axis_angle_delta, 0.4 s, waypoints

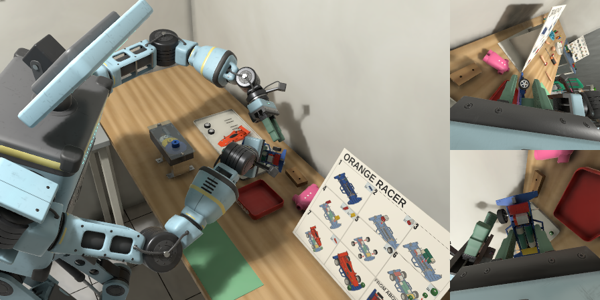R 593 195 161, 35 75 -56, -22 -52 -83, 39. L 642 222 211, 42 -73 -53, -46 -68 57, 32. Base. Camera 517 -883 1039, -3 78 -62, 100 2 -2

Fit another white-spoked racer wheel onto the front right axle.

right position: 0.0 0.0 0.0; gripper: 2.9
left position: -7.4 12.2 0.0; rotation: 0.62 -0.56 -0.55 11.2
base: 0.0 0.0 0.0
